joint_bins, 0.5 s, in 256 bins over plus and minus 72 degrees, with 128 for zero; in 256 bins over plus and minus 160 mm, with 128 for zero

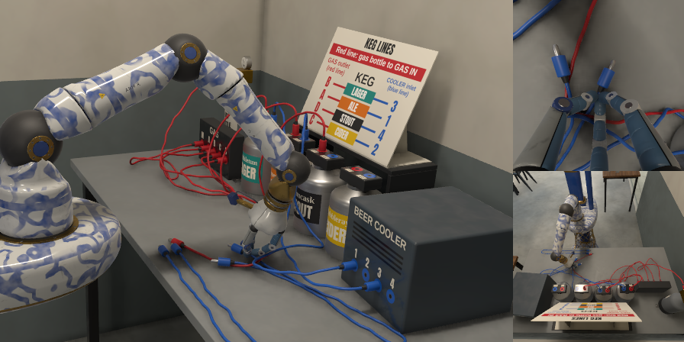R joints -10 61 -26 86 51 62 -65, 544 26 788, -15 38 -91, 92 39 1, 1, tips 0 -10 148, 6 5 148, -5 6 147. Torso joints 544. Base. Camera -122 -1206 1478, 45 83 -33, 89 -46 6

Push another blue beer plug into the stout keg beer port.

128 118 125 128 121 137 133 0 128 125 130 132 131 131 124 130 131 128 128 128 128
